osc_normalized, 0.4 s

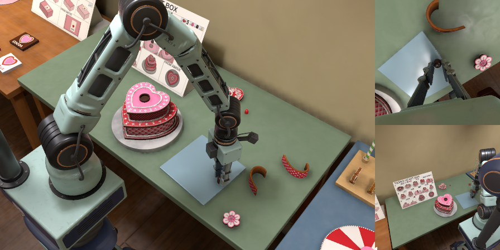R 362 -235 40, 0 0 -100, -44 -90 0, 25. Base. Camera -253 -627 1074, 51 44 -74, 65 -76 -1

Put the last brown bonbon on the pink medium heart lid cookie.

[0.045, 0.110, 0.254, 0.001, 0.001, 0.014, 0.65, 0.000, 0.000, 0.000]
